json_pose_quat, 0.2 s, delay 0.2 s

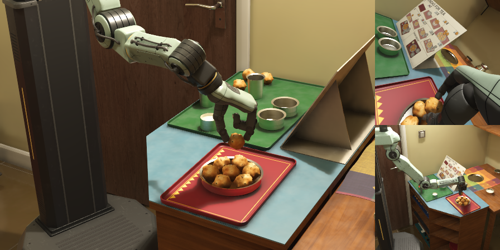R 717 104 121, -1 1 -100, 51 86 0, 21, tips 21 28 148, 20 83 150, 8 53 81, -13 50 72. Camera 1797 -844 861, -72 53 -44, 60 80 -3
{"arm": {"position": [0.717, 0.104, 0.121], "rotation": [0.007, -0.266, -0.964, -0.001], "gripper": 0.021, "thumb": [0.021, 0.028, 0.148], "index": [0.020, 0.083, 0.150], "middle": [0.008, 0.053, 0.081], "ring": [-0.013, 0.050, 0.072]}}

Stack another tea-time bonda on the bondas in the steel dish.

{"arm": {"position": [0.755, 0.055, 0.100], "rotation": [0.001, -0.285, -0.958, 0.000], "gripper": 0.006, "thumb": [0.020, 0.032, 0.148], "index": [0.021, 0.079, 0.149], "middle": [0.008, 0.053, 0.082]}}
